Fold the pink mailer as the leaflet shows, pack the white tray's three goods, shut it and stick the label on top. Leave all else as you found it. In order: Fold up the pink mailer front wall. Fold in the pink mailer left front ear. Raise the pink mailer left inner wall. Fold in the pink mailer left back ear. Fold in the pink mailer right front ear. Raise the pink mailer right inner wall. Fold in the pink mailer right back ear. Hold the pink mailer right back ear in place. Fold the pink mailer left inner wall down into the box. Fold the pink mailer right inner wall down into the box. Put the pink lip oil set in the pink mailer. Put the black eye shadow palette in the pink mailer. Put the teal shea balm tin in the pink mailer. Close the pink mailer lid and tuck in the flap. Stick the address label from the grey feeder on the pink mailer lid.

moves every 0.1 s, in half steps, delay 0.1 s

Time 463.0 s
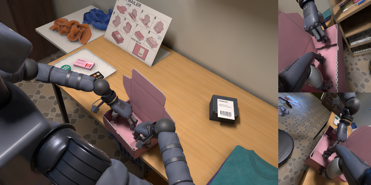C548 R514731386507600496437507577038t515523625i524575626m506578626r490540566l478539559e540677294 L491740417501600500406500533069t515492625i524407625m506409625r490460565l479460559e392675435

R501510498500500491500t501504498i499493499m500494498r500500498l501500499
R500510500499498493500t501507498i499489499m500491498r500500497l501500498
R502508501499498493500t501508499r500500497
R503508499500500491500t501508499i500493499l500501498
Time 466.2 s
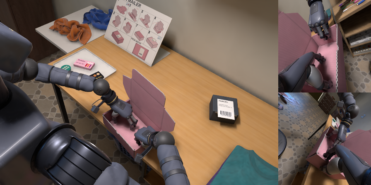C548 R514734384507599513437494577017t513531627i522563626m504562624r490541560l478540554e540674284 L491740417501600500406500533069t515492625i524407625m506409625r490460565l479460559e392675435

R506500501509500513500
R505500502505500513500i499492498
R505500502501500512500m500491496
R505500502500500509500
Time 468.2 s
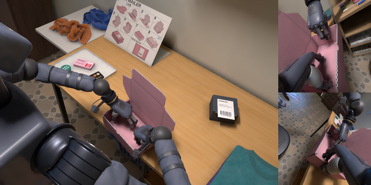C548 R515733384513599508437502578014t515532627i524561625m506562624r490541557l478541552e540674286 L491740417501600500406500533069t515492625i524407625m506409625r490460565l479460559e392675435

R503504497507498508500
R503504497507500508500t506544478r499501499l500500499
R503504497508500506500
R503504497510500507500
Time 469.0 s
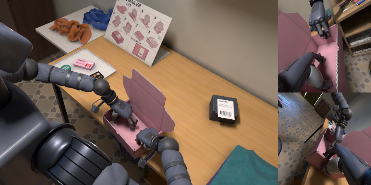C548 R515733383500598522438483577013t515534626i526563626m504563625r490542556l478542551e540671280 L491740417501600500406500533069t515492625i524407625m506409625r490460565l479460559e392675435

R503500499508500506500
hold
Rt507539480i495480492r500501500
hold
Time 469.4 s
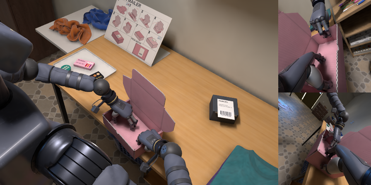C548 R516734382497597526439478576004t515539625i525558624m504559623r490543556l478542551e540671278 L491740417500600500406500533072t515495624i524407625m506409625r490460565l479460559e392675435

hold
hold
hold
hold
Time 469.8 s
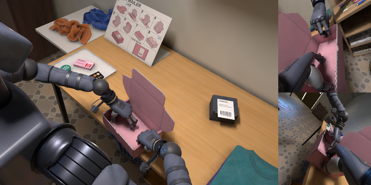C548 R515734383497597526438478576004t515539625i523558625m504559624r490543556l478542551e540671278 L491741417501600500405501533078t515500624i523407625m506408624r490460565l479460559e391675435

hold
R501496503
R501494503
R501494503
hold
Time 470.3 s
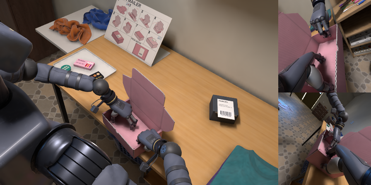C548 R515733383497597526438478576004t515539625i523558625m504559624r490543556l478542551e540671278 L491740417502600500405502533079t515501624i523407625m506408624r490460565l479460559e391675435

hold
R500498504490498502500
R502498505479498504500t506532484i497485494m501488494
R501500507474498504500t506529487i498487495m501489495
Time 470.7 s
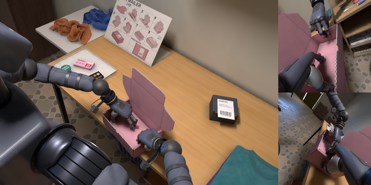C548 R515733383496598519438483576004t515539625i523558625m504559624r490543556l478542551e541671281 L491740417502600500405502532079t515501624i523407625m506408624r490460565l479460559e391675435

R501502507475498502500t506527488m501490495
R501504503482500501500t505526489i498488496m501491496
R500508500t505525489i498489495m500492496
R501514498495500502500t505525490i498489496
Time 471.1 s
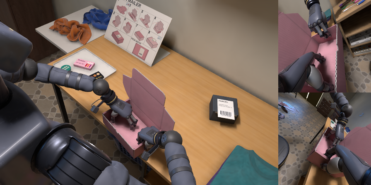C548 R515733383496600508437492578004t515539625i524558625m506558623r490543555l478542550e542672286 L491741417501600500405501533079t515501624i523406625m506408624r490460565l479460559e391675435

R502518496i498490496
R502522495496500500500t505524490m500493497
R502526495
R501528494493500501500
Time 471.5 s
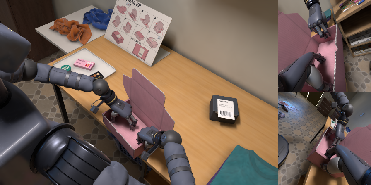C548 R516734383498600508437492577004t516539625i523558625m505558623r490544555l478542550e541673286 L491741417501600500405501532078t515500624i523407625m505407625r490460565l479460559e392675435

R501530492t502525489i498492496m500495498
Ri498492497
hold
hold
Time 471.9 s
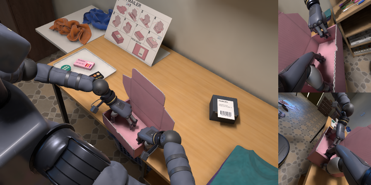C548 R516734383498600507437493577004t515540625i523559625m506559623r490544555l478542550e541673286 L491741417501600500405501532078t515500624i523407625m505407625r490460565l479460559e392675435

R497522501484500497500 L501520507499508502500
R499514508476500489500 L509518513499514502500e518492504
R506508520478500490500 L519516522497510501500
R519504531484498493500 L525514531499504502500
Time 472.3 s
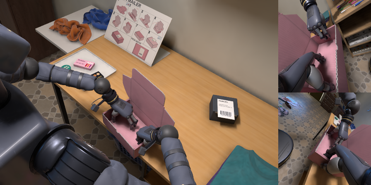C548 R516734384505600496437506577004t515540625i523559625m506559623r490543556l478542550e542674292 L493741419501600500408501538079t518502624i524407625m506409624r490460565l479460559e395674436

R532504536491496496500 L528514535
R537504539496494498500 L530514535500496500500
R541504540500492500500 L532514536500492500500
R545504542499492502500 L534514537501492503500
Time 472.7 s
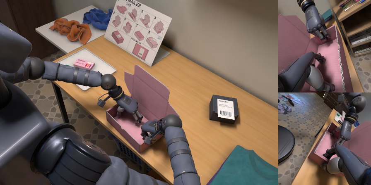C548 R522734391507599493434510575004t515540625i523559625m506559623r490543556l478542551e543675299 L498741425501600499407502537080t518503624i524407625m507409624r490460565l479460559e399673435

R548504544499494502500 L537514541501494503500
R548504545500494500500 L537514541500492500500
R546504545498492499500 L535514540500492500500
R546504545498492499500 L533514539501492503500
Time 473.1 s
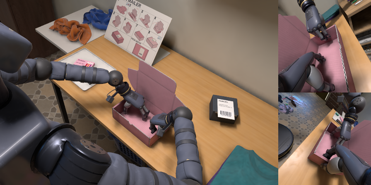C548 R533734401507600493429510570004t514540625i523559625m506560623r490544556l478542551e542675312 L507741433501600499405501531079t518503624i524407625m507409624r490460565l479460559e409673433

R543504541500494500500 L533514539502494501500
R540504538500494500500 L530514535500494500500
R534504533 L526514529499494502500
R528504526498496499500 L520514524499494502500
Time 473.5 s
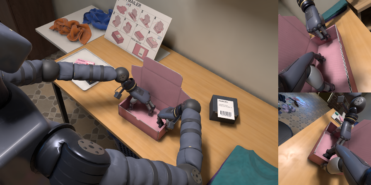C548 R541734409507600493426510567004t514540625i523559625m506560623r490544556l478542551e541674323 L514741440501600499403501526079t517502624i524407625m507410624r490460565l479460559e418671429

R517504516 L510514516
R507504508 L502514510502500501500
hold
Rt505523490i499491497
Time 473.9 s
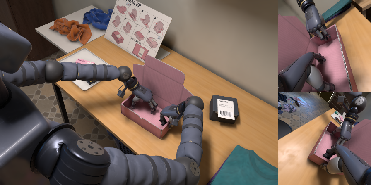C548 R543734411508599493425510566004t514540625i523559625m506560623r490544556l478542551e541673326 L515741441501600500403501525079t517502624i524407625m507409624r490460565l479460559e420671428

R503504503500500500500t503518494i499493498m500495499
R500498504500496500500t501506498i500498499m500498499 L497518503
R500494504500492500500t500499500i500501500m500501500e506490507 L495522502
R499492506499490502500t500498500i500502500m500502500 L495524502
R499490506501494503500t500498499i500503500m500504500
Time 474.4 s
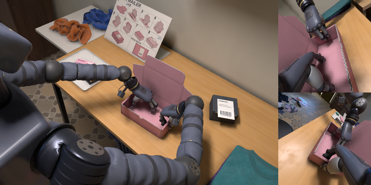C548 R543733411508599494423510563008t515538625i523560625m506560623r490544556l478542551e541672327 L516741441502600500403501525080t517503624i523407625m506408624r490460565l479460559e420671428

R500492504503496503500t500497499i499504500m500504500
R503494503504498506500t500485499i500512500m500513501r500498503l501499504
R504488502507500510500t501474498i500520500m500521502r500499503l500499503
R504478500509502515500t501475499i501519500m500521501r500499505l501498506
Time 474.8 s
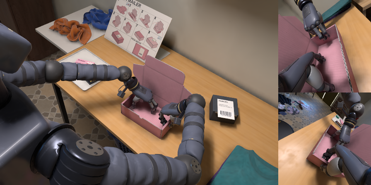C548 R543731411506600496421507561019t514532625i523565625m506566624r490543557l478541551e542672327 L516741441501600500403501525080t517503624i523407625m506408624r490460565l479460559e420671428

R508462497508504521500t500486500i501511500m500512501r500499503l500499503
R511452496506508527500t500496500m500502500r501497504
R516448494498514528500m500498500r500498504l500500502
R519450491493520530500t500501500
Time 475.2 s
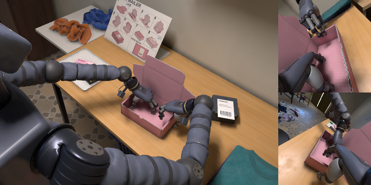C548 R543723411491600503423492563060t515509624i524583625m506585625r490541562l478540556e543671324 L516741441502600500403501525080t517503624i523407625m506408624r490460565l479460559e420671428

R536460483498524528500r500500502
R555476474505526524500r500501502l501500502
R569494468511528520500
R579506465517530516500
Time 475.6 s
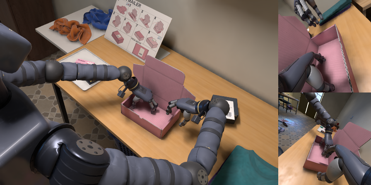C548 R551713406470595507440476577058t515510624i524583625m506584625r490540566l478539559e545670317 L516741441501600500403501525080t517503624i523407625m506408624r490460565l479460559e420671428

R581512471518530513500
R582514484519530511500
R576516521517530510500
R566518558516528507500
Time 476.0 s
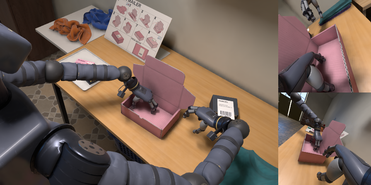C548 R566714401465590526459461583058t515510624i524583625m506584625r490541566l479539559e545672313 L516741441502600500403501525080t517503624i523407625m506408624r490460565l479460559e420671428

R539516583513524506500
R512514586510520502500
R480512559e488512512
R456508524503504499500e491530461
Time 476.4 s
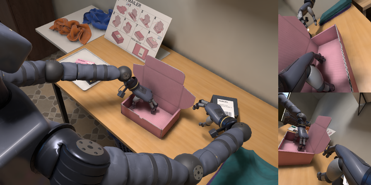C548 R575717415467585541477450584058t515510624i524583625m506584625r490541566l479539559e542670328 L516741441502600500403501525080t517503624i523407625m506408624r490460565l479460559e420671428

R452508494
R457508478500500500500
R458508477
R455508484
